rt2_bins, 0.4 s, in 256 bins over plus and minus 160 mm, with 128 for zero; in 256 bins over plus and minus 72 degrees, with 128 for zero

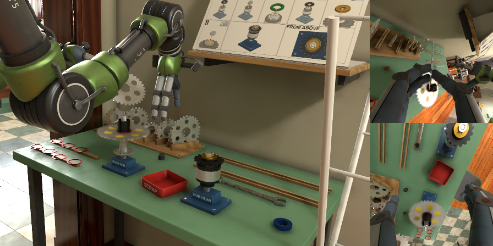R 584 13 200, 0 0 -100, -79 -61 0, 126, tips 0 -75 146, 12 74 147, -12 74 147. L 542 290 238, 68 -56 -47, -5 -67 74, 0, tips 0 6 144, 12 -7 146, -12 -6 146. Base. Camera 50 -757 435, 58 76 -28, 80 -60 5

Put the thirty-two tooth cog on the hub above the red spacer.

0 128 128 128 128 128 128 0 128 128 128 128 128 128 128 128 128 105 79 116 93 145 110 255 128 128 128 128 128 128 128 128 128 128 128 128
